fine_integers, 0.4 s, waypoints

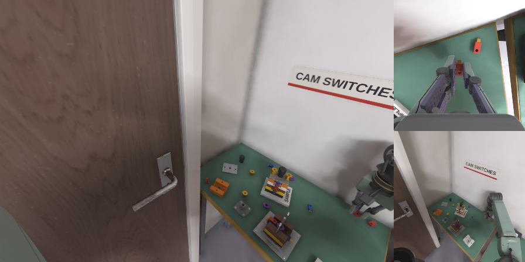R 765 -239 47, 12 -6 -99, -57 -82 -2, 12. Base. Camera 231 48 548, 70 46 -55, 54 -84 0
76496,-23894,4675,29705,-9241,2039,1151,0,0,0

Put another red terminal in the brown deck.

69082,-17155,7690,26294,-16395,1446,771,32,61,1
